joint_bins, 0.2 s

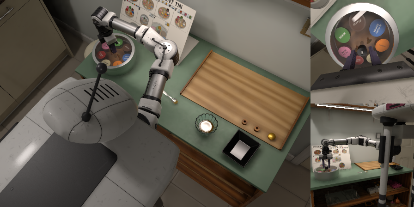R joints -11 96 -93 83 -83 88 -63, 601 462 103, 0 -1 -100, -41 -91 1, 38. Torso joints 638. Base. Camera 45 -337 1312, 31 32 -89, 58 -81 -9

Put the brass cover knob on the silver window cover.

135 137 136 132 137 137 130 89 128 128 128 128
